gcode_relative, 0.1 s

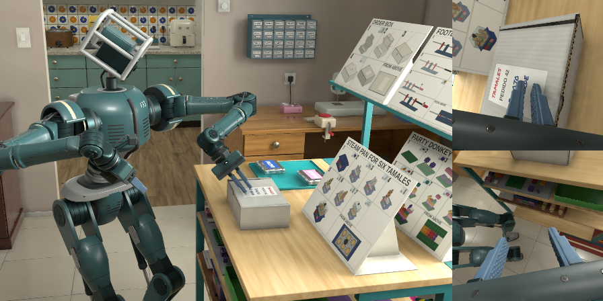R 404 -208 189, -5 67 -74, 99 -5 -11, 62. L 509 175 98, 67 20 -71, -49 -61 -63, 11. Base. Camera 1499 -1056 739, -63 71 -31, 75 67 2

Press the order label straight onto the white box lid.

T2 G91 G1 X0.8 Y1.2 Z5.9 A0.0 B0.0 C0.0 S12.1
